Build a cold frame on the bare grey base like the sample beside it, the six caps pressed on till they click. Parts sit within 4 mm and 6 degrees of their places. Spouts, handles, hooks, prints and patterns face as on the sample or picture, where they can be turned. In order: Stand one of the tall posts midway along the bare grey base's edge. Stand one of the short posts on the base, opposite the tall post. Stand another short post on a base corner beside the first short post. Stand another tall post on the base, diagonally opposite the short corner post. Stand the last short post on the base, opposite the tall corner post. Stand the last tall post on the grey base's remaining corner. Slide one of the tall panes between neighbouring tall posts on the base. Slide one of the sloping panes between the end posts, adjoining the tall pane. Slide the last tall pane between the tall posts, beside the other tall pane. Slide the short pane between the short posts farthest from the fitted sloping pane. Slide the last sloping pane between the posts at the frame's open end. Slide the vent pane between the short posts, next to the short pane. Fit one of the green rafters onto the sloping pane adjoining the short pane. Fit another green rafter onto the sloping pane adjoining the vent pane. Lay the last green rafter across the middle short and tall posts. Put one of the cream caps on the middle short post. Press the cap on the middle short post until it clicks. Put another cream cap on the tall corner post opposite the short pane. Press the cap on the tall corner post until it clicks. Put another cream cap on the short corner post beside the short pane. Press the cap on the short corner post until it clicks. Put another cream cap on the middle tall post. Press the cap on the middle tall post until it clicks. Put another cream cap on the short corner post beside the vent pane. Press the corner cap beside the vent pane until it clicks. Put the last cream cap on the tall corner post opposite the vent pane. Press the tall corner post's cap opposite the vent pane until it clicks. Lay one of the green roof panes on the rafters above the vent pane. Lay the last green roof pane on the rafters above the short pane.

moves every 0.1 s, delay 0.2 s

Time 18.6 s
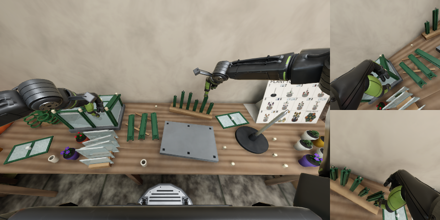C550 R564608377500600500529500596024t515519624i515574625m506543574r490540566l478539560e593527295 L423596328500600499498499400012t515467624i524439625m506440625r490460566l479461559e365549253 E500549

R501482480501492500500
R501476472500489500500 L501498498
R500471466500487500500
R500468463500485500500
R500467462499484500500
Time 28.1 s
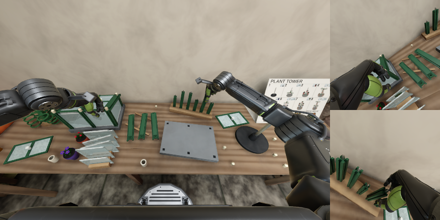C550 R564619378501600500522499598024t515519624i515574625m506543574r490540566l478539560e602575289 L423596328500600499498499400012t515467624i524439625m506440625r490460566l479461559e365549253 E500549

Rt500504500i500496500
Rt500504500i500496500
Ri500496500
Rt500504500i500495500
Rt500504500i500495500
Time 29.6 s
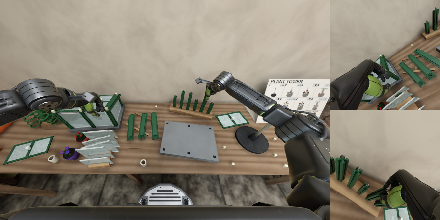C550 R564619378501600500522499598005t515532624i516560625m506544571r490540562l479540557e602575289 L423596328500600499498499400012t515467624i524439625m506440625r490460566l479461559e365549252 E500549

Rm500500497l500500498
R500496499
R500490499m500500497r500501497l500501498
R500485499
R501481499m500500497l500501498
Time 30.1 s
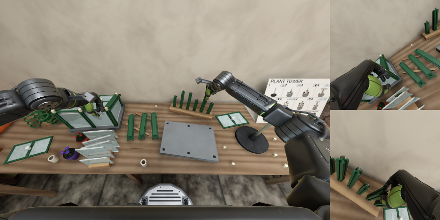C550 R564618378501600501522499598005t515532624i516560625m506544567r490540559l478540554e602574289 L423596328500600499498499400012t515467624i524439625m506440625r490460566l479461559e365549252 E500549

R500481496500497500500
R498483492500492500500m500501498r500501499l500501498
R495487485500487500500
R491489478500484500500
R489492473500482500500m500500499r499501499
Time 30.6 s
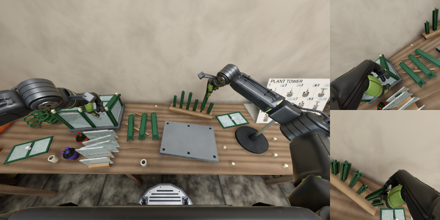C550 R563609375501600501510499599005t515532624i516560625m506545563r490542557l478542551e605571287 L423596328500600499498499400012t515467624i524439625m506440625r490460566l479461559e365549252 E500549

R487494471500482501500e516496484
R487496469500482501500e515494485
R487496468500482500500
R486497467499482500500
R486498467499482500500
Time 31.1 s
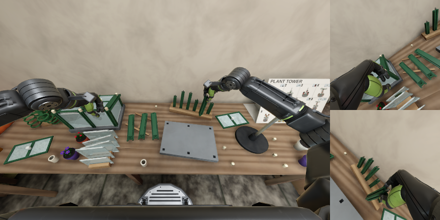C550 R555607359501600501476499597005t515532624i516560625m506545563r489542556l478542551e614569278 L423596328500600499498499400012t515467624i524439625m506440625r490460566l479461559e365549253 E500549

R486498467500482500500
R486498467500482500500
R486498467499482501500
R486498467499482501500
R486498467500482500500
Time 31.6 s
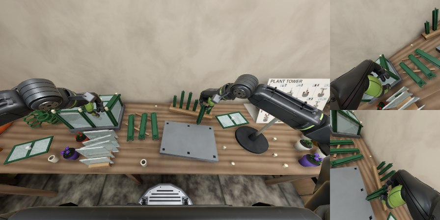C550 R547606341500600500445500583005t515532624i516560625m506545563r489542556l478542551e619568271 L423596329500600499498499400012t515467624i524439625m506440625r490460566l479461559e365549253 E500549

R486498467500482500500
R485498467499482500500
R486499467499482500500
R486499468500482500500
R486499468500482500500
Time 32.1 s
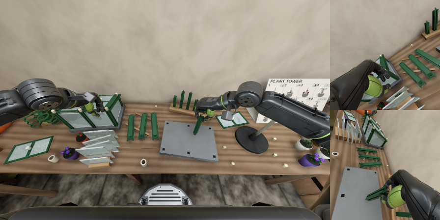C550 R539606324500600500420500560005t515532624i516560625m506545563r489542556l478542551e621568267 L423596329500600499498499400012t515467624i524439625m506440625r490460566l479461559e365549253 E500549

R487500469499482501500
R488502470499482501500e501499499
R489504473500483500500
R490506478500485500500
R493507484500487500500
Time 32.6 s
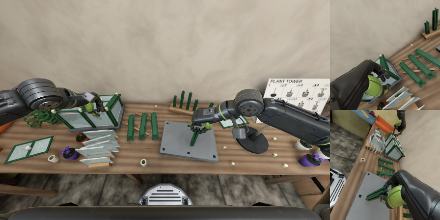C550 R532607307500600500404500529005t515532624i516560625m506545563r489542556l478542551e621568266 L423596329500600499498499400012t515467624i524439625m506440625r490460566l479461559e365549253 E500549

R497507491500491500500
R499505496499496500500
R500502498
hold
hold
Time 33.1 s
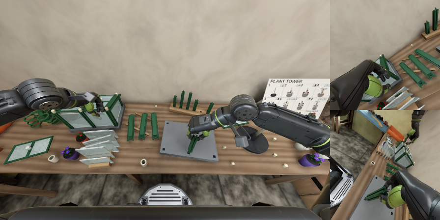C550 R529611303500600499401500516005t515532624i516560625m506545563r489542556l478542551e621570267 L423596329500600499498499400012t515467624i524439625m506440625r490460566l479461559e365549253 E500549

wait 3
R501502499501499501500
R501506500
R501508500501499501500
R501508499501499501500
R501507499
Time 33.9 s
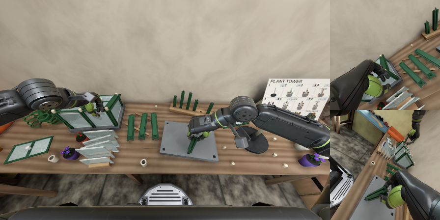C550 R530613303499600500401499515005t515532624i516560625m506545563r489542556l478542551e621571266 L423596329500600499498499400012t515467624i524439625m506440625r490460566l479461559e365549253 E500549

R500505499
R500504499
R500504499
hold
R501501499
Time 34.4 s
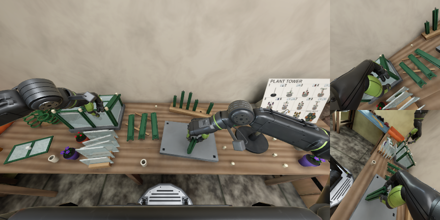C550 R530616303498600501401498514005t515532624i516560625m506545563r489542556l478542551e621572265 L423596329500600499498499400012t515467624i524439625m506440625r490460566l479461559e365549253 E500549

hold
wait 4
R501504499t503528489i505473488
R501508499t504533485i506468484
R502511499t505534484i507467483
R502512499t504534484
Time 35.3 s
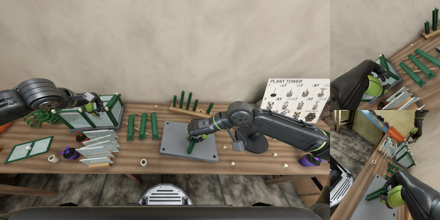C550 R530618303498600501401498514005t515533624i516560625m506545563r489542556l478542551e621572265 L423596329500600499498499400012t515467624i524439625m506440625r490460566l479461559e365549253 E500549

R502511499r500501500
R502510499
R502509499
hold
hold
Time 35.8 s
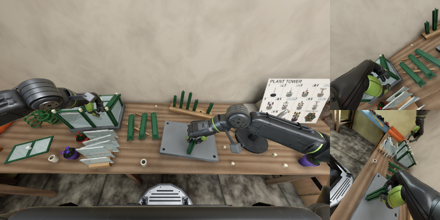C549 R530620304498600502401498514004t515533623i516560625m506545563r490543556l478542551e621573265 L423596329500600499498499400012t515467624i524439625m506440625r490460566l479461559e365549254 E500549

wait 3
R502506499
R502504499
R501502499
R501500499
hold
hold
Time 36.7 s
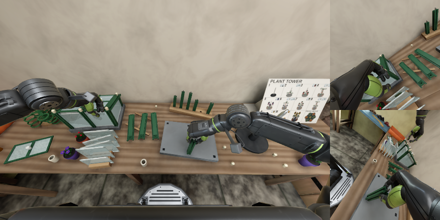C550 R530620303498600501401498514004t515533624i516560625m506545563r490543556l478542551e621573265 L423596329500600499498499400012t515467624i524439625m506440625r490460566l479461559e365549253 E500549

R500500499t503526490i505474489
R500499499t501509497i502491497
Rt500499500i500501500
Rt500497500i500503500
Rt500495500i499504500
Rt500489500i500511500m500499505r500498503l501498503
Ri500510500m500499504r500499503l500499503
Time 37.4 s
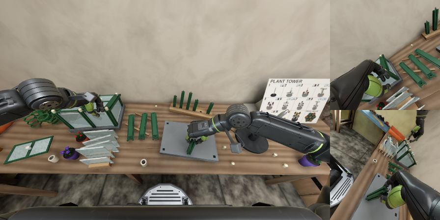C550 R530620303498600501401498514009t515530624i516563625m506545563r490543556l478542551e621573265 L423596329500600499498499400012t515467624i524439625m506440625r490460566l479461559e365549253 E500549

Rt500494500i500506500m500499509r500498506l501498506
Rm500500506r500499503l500499504
Rm500500506r500500502
Rr500500502l500500502
Rm500500502
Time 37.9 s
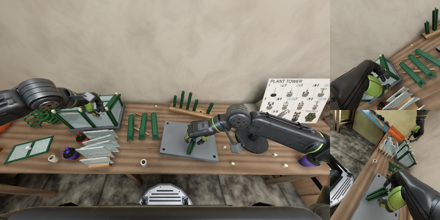C550 R530620303498600501401498514022t515521624i515573625m506543571r490541562l478540556e621573265 L423596329500600499498499400012t515467624i524439625m506440625r490460566l479461559e365549253 E500549

Rr500500502l501500502
Rt500499501i500501500r500500502
R501495499
R501490499l500500501
R500483499i500501500r500499501
R500477498
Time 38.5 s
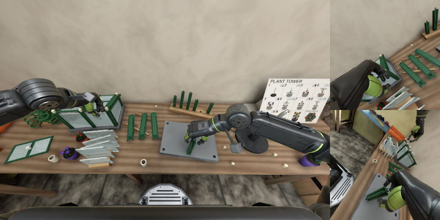C550 R530619303499600501401498514024t515520625i515574625m506543574r490541565l479540559e621572265 L423596329500600499498499400012t515467624i524439625m506440625r490460566l479461559e365549253 E500549

R501477500500502500500
R501482503500506500500
R503487509500510500500
R505491516500514500500
R507495523500517500500
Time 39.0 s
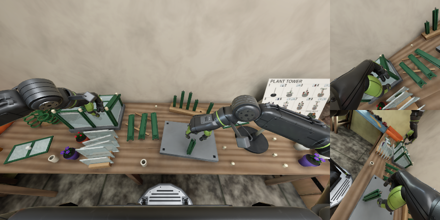C550 R530609304499600501402498520024t515520625i515574625m506543574r490540566l478539559e621569266 L423596329500600499498499400012t515467624i524439625m506440625r490460566l479461559e365549253 E500549

R508497526500517500500
R508499528500517500500e498497505
R508501529500518500500
R508502529500518500500
R509503530500518500500
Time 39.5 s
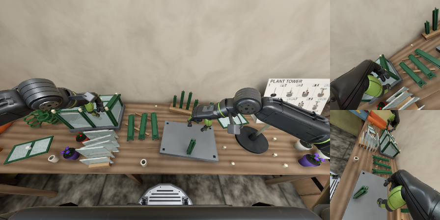C550 R534607318499600501413499550024t515520625i515574625m506543574r490540566l478539559e621568268 L423596329500600499498499400012t515467624i524439625m506440625r490460566l479461559e365549253 E500549

R509503531500518500500
R509503531500517500500
R509503531501517499500
R509503530501518499500
R509502530500518500500
